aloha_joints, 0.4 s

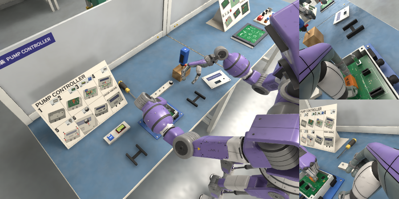R joints 30 27 0 110 63 -72 23, 483 -149 162, -6 70 -71, 100 9 0, 40, tips 15 19 124, 21 74 125, 4 74 125, -12 75 122. L joints 67 12 -34 55 69 -88 -79, 529 62 48, -4 0 -100, 16 99 -1, 10, tips 15 -30 124, 15 -64 125, 7 -45 63, -10 -43 56. Torso joints 477. Base. Camera 214 596 1006, 35 -48 -80, -82 -57 -2
[1.167, 0.213, -0.587, 0.968, 1.201, -1.535, -1.380, 0.10, 0.015, -0.030, 0.124, 0.015, -0.064, 0.125, 0.007, -0.045, 0.063, -0.010, -0.043, 0.056, 0.531, 0.474, 0.007, 1.915, 1.100, -1.258, 0.407, 0.42, 0.015, 0.019, 0.124, 0.021, 0.074, 0.125, 0.004, 0.074, 0.125, -0.012, 0.075, 0.122, 0.477, 0.000, 0.000, 0.000]

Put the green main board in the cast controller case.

[1.163, 0.210, -0.588, 0.957, 1.198, -1.526, -1.389, 0.00, 0.020, -0.068, 0.106, 0.023, -0.027, 0.105, 0.007, -0.045, 0.063, -0.010, -0.043, 0.056, 0.531, 0.474, 0.007, 1.914, 1.101, -1.258, 0.407, 0.42, 0.015, 0.019, 0.124, 0.021, 0.075, 0.125, 0.004, 0.074, 0.125, -0.012, 0.075, 0.122, 0.477, 0.000, 0.000, 0.000]
